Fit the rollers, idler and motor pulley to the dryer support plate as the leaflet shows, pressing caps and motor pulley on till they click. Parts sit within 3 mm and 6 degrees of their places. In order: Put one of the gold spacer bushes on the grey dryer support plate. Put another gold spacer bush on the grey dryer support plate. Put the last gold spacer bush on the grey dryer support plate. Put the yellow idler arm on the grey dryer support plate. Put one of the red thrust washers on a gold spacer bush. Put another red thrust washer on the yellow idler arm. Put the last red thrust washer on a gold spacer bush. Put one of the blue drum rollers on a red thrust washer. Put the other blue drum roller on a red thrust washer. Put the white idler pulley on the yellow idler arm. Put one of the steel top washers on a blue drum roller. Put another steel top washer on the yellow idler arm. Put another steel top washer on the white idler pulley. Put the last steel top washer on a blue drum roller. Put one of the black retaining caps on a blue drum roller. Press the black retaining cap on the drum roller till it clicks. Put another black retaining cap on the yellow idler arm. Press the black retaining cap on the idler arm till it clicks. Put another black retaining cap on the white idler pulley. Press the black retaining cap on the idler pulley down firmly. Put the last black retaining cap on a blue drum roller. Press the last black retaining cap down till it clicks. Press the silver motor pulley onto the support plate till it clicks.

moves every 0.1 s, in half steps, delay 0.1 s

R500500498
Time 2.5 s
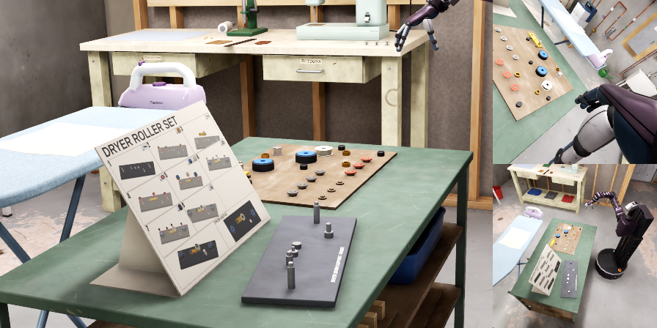C516 R613582816500600500401500511081t513490603i518589604m503590605r489590602l476588586e695558840

hold
Ri501500500r500491501l500498501
Rm501500500r500464495l502480506
Ri502500500m502500500r502446473l505455497
Rr502455456l506448474
Rl504466460
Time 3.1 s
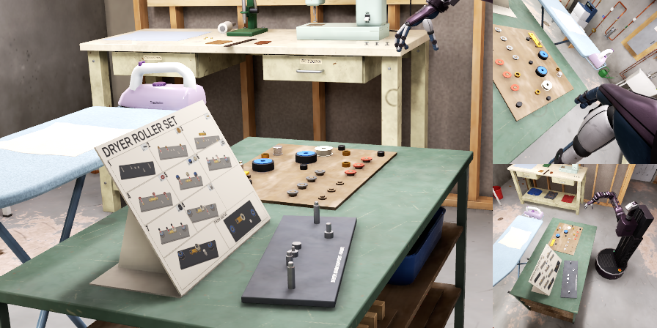C516 R613582816500600500401500511081t513490603i519589604m504590605r489555597l478567591e695558840

Rr501496480l502488467
Rl500499487
Rr500501496l500500496
Rr500501496l500501498 B499499502
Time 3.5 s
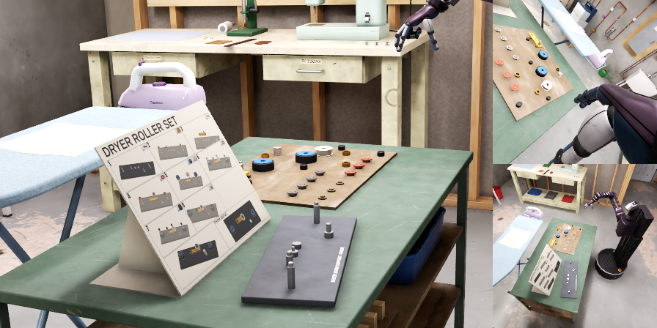C516 R613582816500600500401500511081t513489603i520589604m505590605r492533559l482532552e695558840

Rr500500498l501500499 B498495507
Rr500500499l500500499 B495490515
B493485522
B491481529
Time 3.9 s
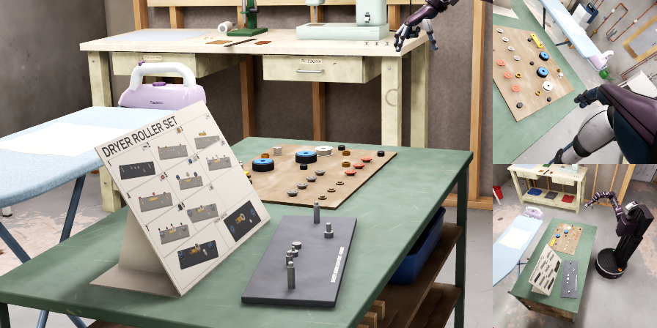C516 R612582816500600500400500509081t513489603i520589604m505590605r492533556l482532551e693558842

B489476536
B486471543
B485467549
B483463555
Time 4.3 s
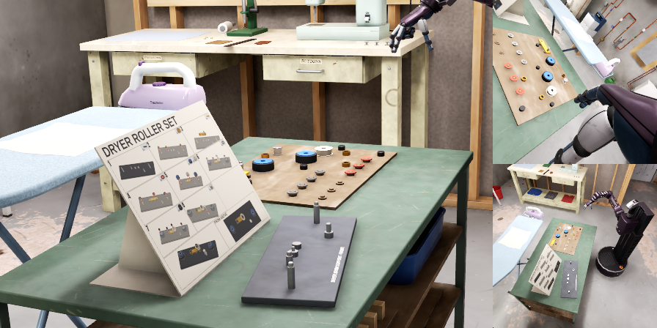C516 R609582815500600500400500500081t513489603i520589604m505590605r492534556l482532550e687558849

B482460560
B481456566
B480453570
B478450573
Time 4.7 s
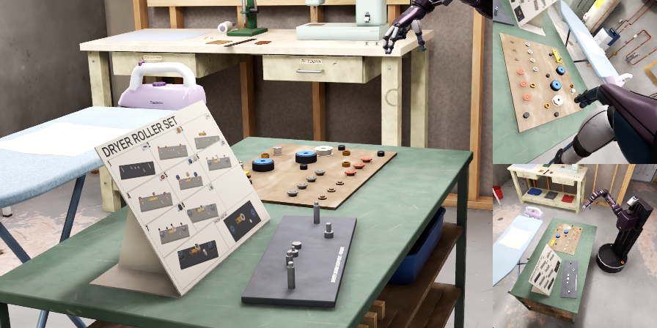C516 R603582811500600500402500480081t513489603i520589604m505590605r492534556l482532550e674558858

B478448576
B477445580
B477444582
B476443584
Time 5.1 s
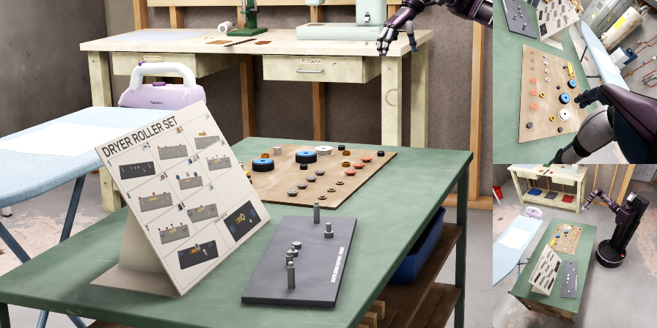C516 R597582805500600500409500458081t513489603i520589604m505590605r492534556l482532550e655558868

B476443584
B476443584
B477443583
B477443583
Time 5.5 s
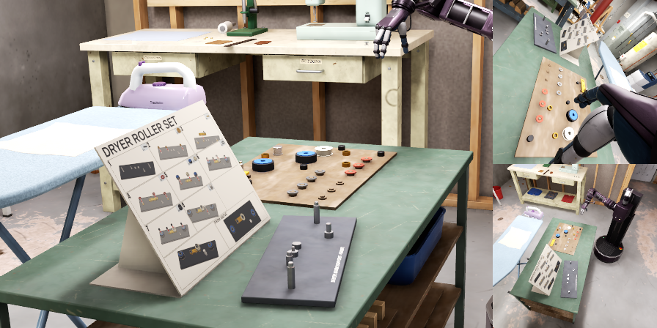C516 R592582797500600500423500437081t513489603i520589604m505590605r492534556l482532550e633558872

B477445581
B477447579
B478450574
B480452570
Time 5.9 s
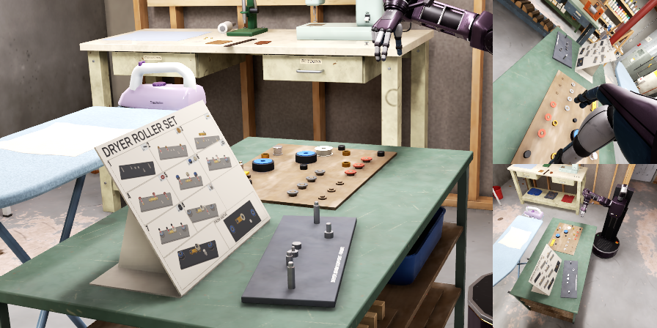C516 R589582789500600500440500420081t513489603i520589604m505590605r492534556l482532550e610558871

B481455567
R500500498 B482459562
B482462557
B484466550
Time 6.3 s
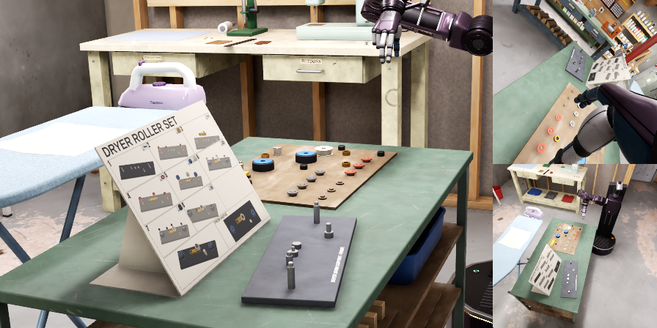C516 R589582781500600500458500409081t513489603i520589604m505590605r492534556l482532550e592558866

B486470545
B488474539
B490479532
B493484524
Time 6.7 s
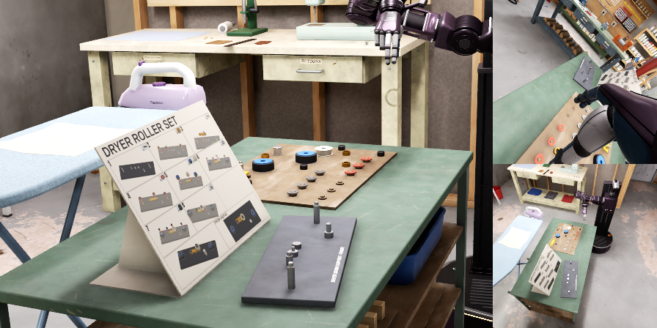C516 R590582776500600500471500404081t513489603i520589604m505590605r492534556l482532550e581557861

B495489517
B497494510
hold
hold
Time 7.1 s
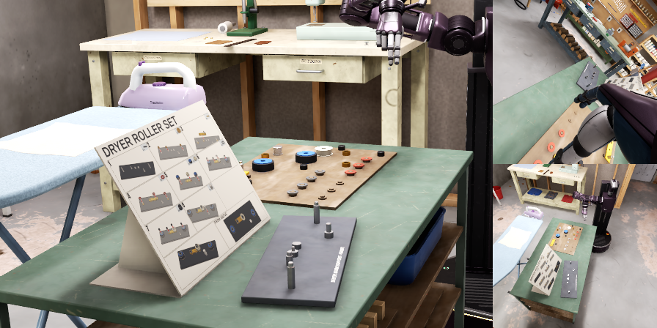C516 R590582774500600500476500403081t513489603i520589604m505590605r492534556l482532550e577557858

hold
hold
R484510493500508500500t500503501i500496501m500496500
R465520484500516500500t500512501i500485501m500488500e495516490
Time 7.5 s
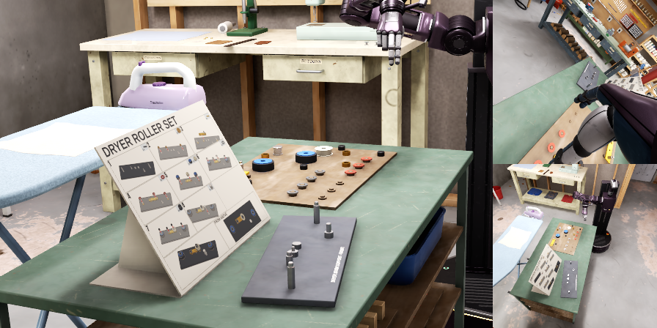C516 R590582773500600500476500403081t513489603i520589604m505590605r492534556l482532550e577558858

R443532475500524500500m500488500e493524484
R426540470500530500500t500513500i500489500m500488500
R414546469500534502500t500511500i500490500m500488500
R406550469500538502500t500512500i500490500m500488500
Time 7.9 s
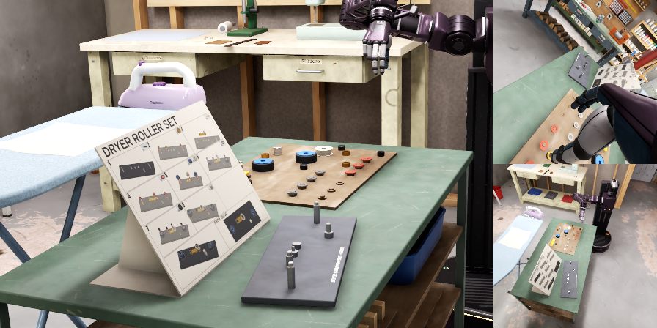C516 R579588769501600500461501408061t513502605i520574605m505577605r492534556l482532550e576561855

R404552470500540502500t500507500i500496500m500495500e498514470
R401552474498540502500t500505500i500497500m500495500e498518468
R399552482498540502500t500503500i500497500e500516468
R397552488498540502500t501515498i499491499m500492498r500500498l501501498e500520462
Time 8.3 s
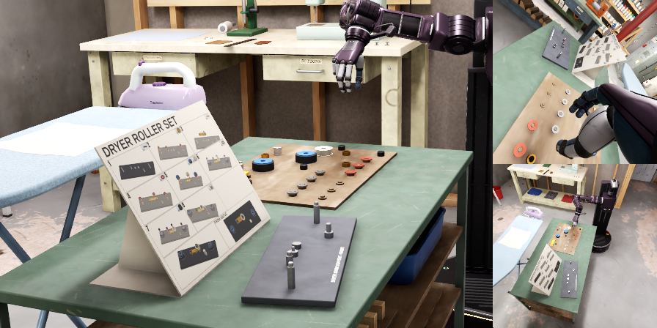C516 R558599763501600501437501422042t513512605i520567606m505567605r492534556l482532550e576563849

R398552496500540502500t500506499i500496499m500496499r500500499l501500500
R397552506500542502500t500498500i500502500m500501500
R399550518498540504500r500500501l500500501
R404550531498540504500
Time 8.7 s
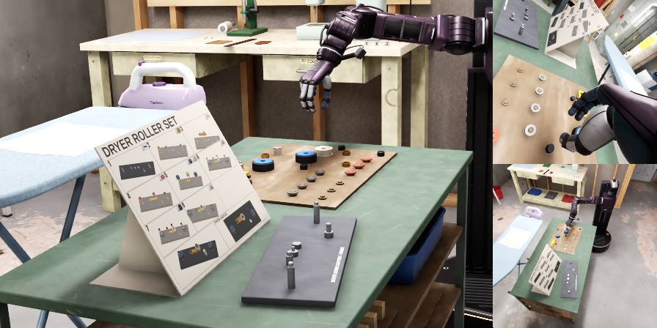C516 R536611762501600501418501443029t513520604i519561605m505562604r492534555l482533550e576566840

R409550547500540502500
R416550561500540502500
R430550574500540502500
R441550585500540502500
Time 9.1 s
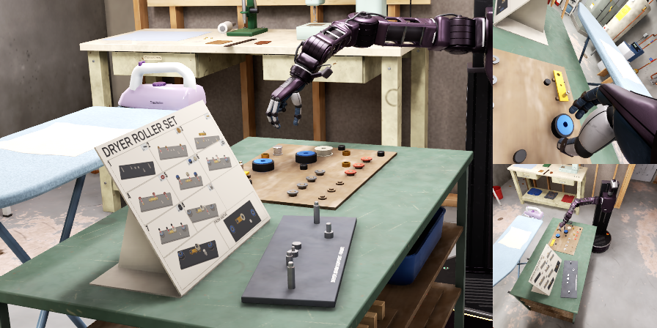C516 R517622771501600500405501469038t513514604i520565605m505565605r492534556l482533550e576571836

R455552594500540502500
R465552594500540502500
R477552587500536500500
R486552573500530500500
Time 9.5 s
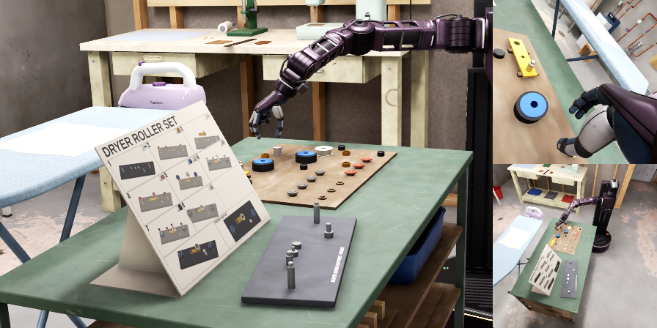C516 R506633790500600500400500498038t513514604i520565605m505565605r492534556l482533550e575576841

R493546550500522500500
R496536530500514500500
R501520512
hold
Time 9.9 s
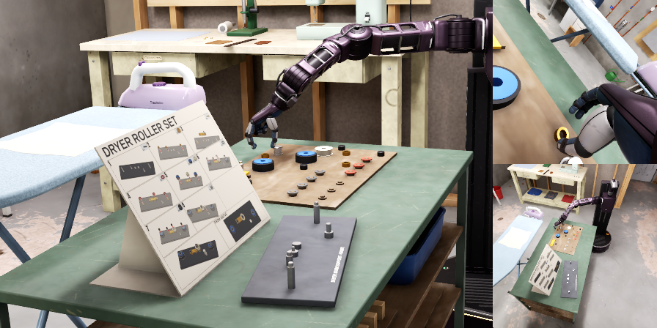C516 R504642801500600500401500514038t513514604i520565605m505565605r492534556l482533550e574580844

hold
R502498500
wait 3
R504498500
R506496500
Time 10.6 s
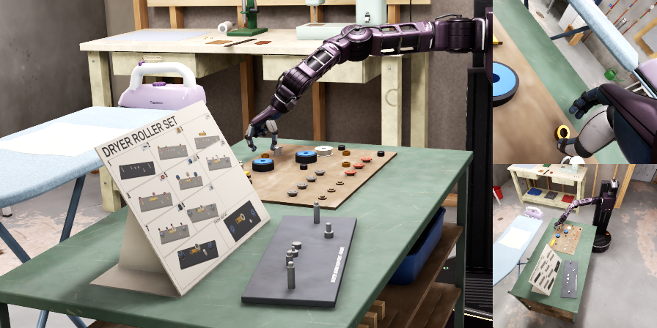C516 R504644802500600500401500515038t513514604i520565605m505565605r492534556l482533550e574580844

hold
hold
hold
R506512502
